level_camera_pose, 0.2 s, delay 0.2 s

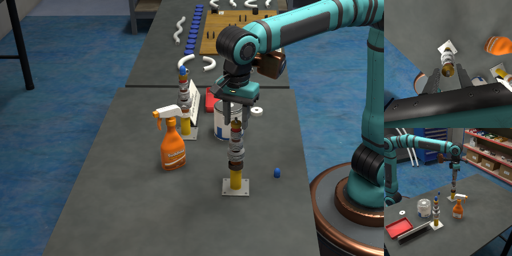R 91 738 1213, 0 100 1, -88 -1 48, 40. Camera 967, -2 53 85, 100 4 0
R523684553500600501412499548040

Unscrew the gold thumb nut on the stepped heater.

R523684553500600500415500552000
